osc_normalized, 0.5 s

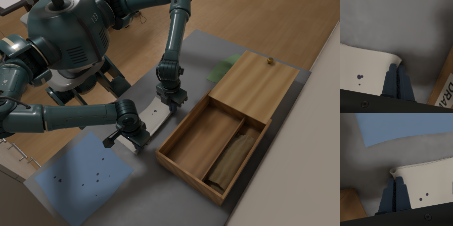R 476 -153 26, -1 1 -100, -100 -2 1, 3. L 472 54 25, 1 1 -100, 100 -1 1, 3. Base. Camera 833 -355 739, -40 43 -80, 79 62 -6

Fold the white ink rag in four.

[0.006, -0.001, -0.006, 0.000, 0.000, 0.000, 0.46, 0.008, 0.001, -0.003, 0.000, 0.000, 0.000, 0.50, 0.000, 0.000, 0.000]
